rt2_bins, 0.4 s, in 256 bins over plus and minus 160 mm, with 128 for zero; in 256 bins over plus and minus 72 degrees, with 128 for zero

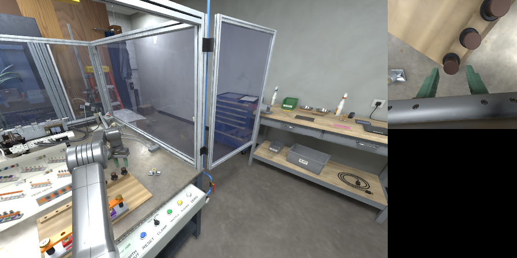R 732 -314 106, 0 0 -100, 76 65 0, 46. Base. Camera -105 -70 707, 61 -67 -42, -74 -67 0

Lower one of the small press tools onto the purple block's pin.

0 128 128 112 128 128 128 146 128 128 128
